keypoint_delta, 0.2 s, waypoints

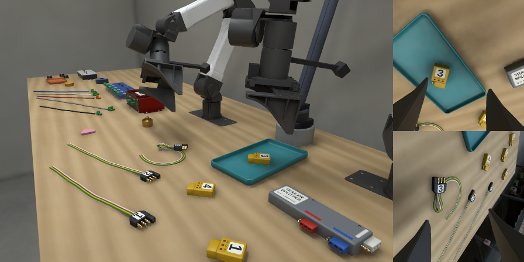R -57 190 758, 6 63 -77, 29 -75 -59, 75. L 185 195 572, -9 100 0, -14 -1 -99, 75. Camera 305, -1 35 94, 100 2 0

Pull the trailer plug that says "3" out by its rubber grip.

R500497502502500501501501500
